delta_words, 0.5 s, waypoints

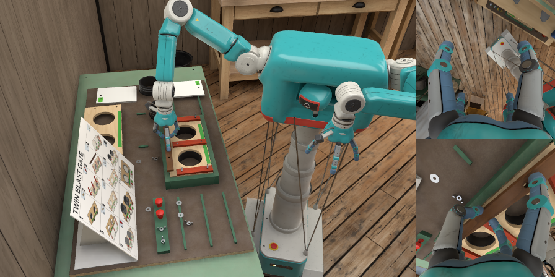R -142 1038 1179, 0 100 0, 99 0 16, 18, tips 0 -15 121, 86 0 116, 0 17 122, -88 0 115. L 399 841 880, 0 100 0, -98 0 19, 126, tips 0 73 123, 73 0 123, 0 -73 123, -73 0 123. Base. Camera 1135, 1 67 75, 100 -2 0

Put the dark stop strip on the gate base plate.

R right 3 down 5 near 2 tipaway 0 close 15t500518489i496500503m500474483r503500502 L right 0 tipaway 0 B500500500
